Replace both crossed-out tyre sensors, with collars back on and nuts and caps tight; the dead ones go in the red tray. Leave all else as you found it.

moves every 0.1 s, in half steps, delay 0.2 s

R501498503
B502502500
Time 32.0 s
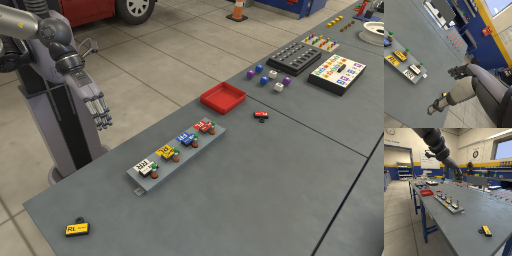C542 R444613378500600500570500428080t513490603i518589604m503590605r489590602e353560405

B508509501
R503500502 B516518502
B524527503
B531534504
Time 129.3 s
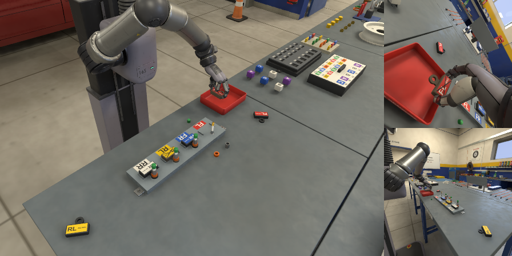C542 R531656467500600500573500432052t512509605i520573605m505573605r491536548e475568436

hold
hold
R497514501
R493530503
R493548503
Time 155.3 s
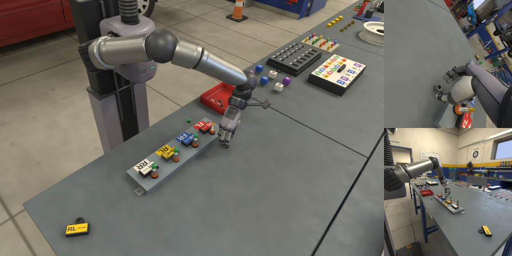C542 R538663409500600500446500416032t513517605i520562605m506562606r491534555e482587422

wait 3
R499504502
R497512501
R497520501
R499522502
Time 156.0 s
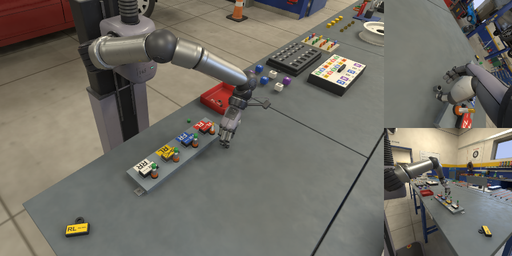C542 R538664409500600500446500416032t513517605i520562605m506562606r491534555e482588422

R499522502
R499518502
hold
R499504502
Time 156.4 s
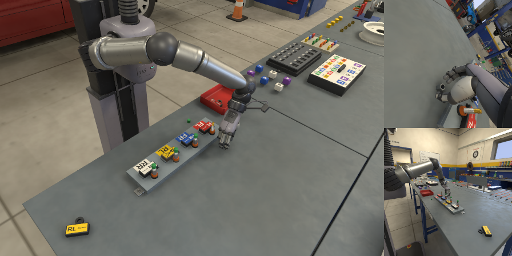C542 R538667409500600500446500416032t513517605i520562605m506562606r491534555e483590422

hold
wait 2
Rt500506500i500495500m500494500
hold
Rt500507500i500495500m500494500
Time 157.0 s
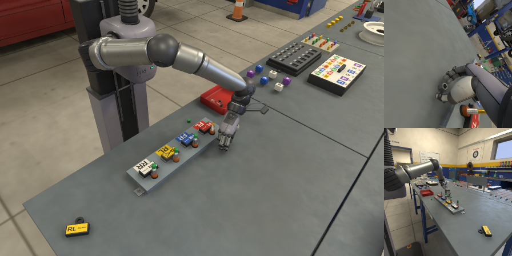C542 R538668409500600500446500416032t513517605i520562605m506562606r491534555e483590422

Rt500506500i500495500m500494500
Rt500505500i500495500m500494500
Rt500505500i500495500m500494500
Rt500506500i500495500m500494500
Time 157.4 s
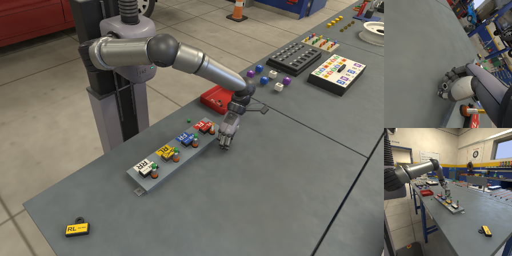C542 R538668409500600500446500416017t513525605i520555605m506554606r491534555e483590422

Rt500506499i500495500m500494499
Rt500501499i500498500
Rt500506498i499498499m500498498
Rt501511496i499496498m499497498r500500498
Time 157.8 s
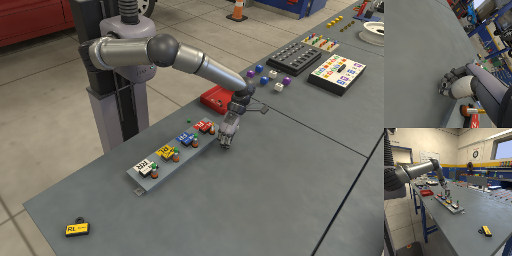C542 R538668409500600500446500416008t513528605i521551606m506547606r491534555e483590422

hold
R499488502t501510497r500500498
R499468502t501508498r500500498
R499448502500480500500i499494499r500500498
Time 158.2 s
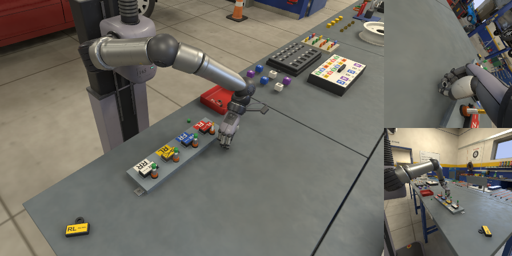C542 R538668409500600500446500416006t513530604i520552605m505547605r491534553e483590422

R500440500500448500500r500500498
R499440502500414500500
R499440502500392500500i498494498r500500498
R494440505500382500500
